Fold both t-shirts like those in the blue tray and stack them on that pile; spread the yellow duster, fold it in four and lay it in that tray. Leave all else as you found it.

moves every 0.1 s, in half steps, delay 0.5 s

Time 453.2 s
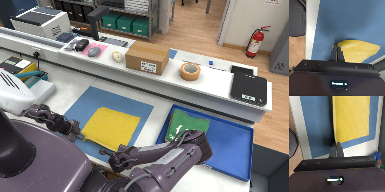C546 R468739378499578562532441574002e535638327 L410739401536591520506476597002e330625376

R501498496 L501498496500500500497
hold
L500498498
L500498498500500500508
hold
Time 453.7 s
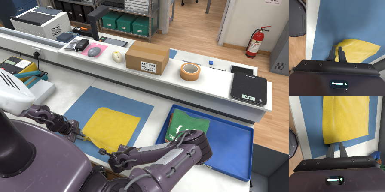C546 R468739377499578563532441574012e535639327 L410739401536591521506475597010e329625376

hold
hold
R500498498500500500507 L500498498500500500507
hold
R501496496500500500511 L500498498500500500505
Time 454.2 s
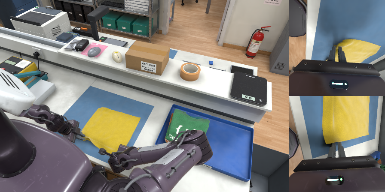C546 R468739377499578562532441574008e536638327 L410739401536591521506476597004e329625376

L501496496
R501494496502500500513 L499496496500500500503
R499494496 L499496496
R500492494500500502503 L500494494502500500503
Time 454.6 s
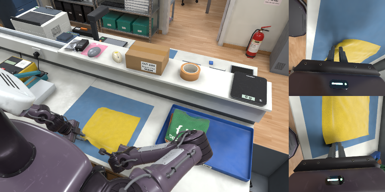C546 R468739377499578562532441574008e536638327 L410739401536591520506476597015e329625376

R497488489498500501500 L499488489
R495482486496500501500 L498482485500502500500
R494478484493500502500 L496476484500504500500
R496472484491500504503 L496472484500506500503
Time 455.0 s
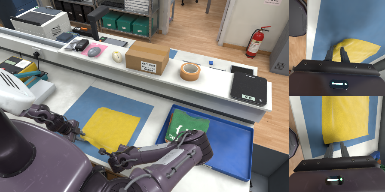C546 R468738377499578563532441574023e536638327 L410739401536591520506476597023e329625375

R496468491488500505500e515498483 L498466491498506501500
R500466500486500505500 L504460501497506503500
R505460512481502503500 L508454510495508505500
R510454519474504504500 L514448518491512504500
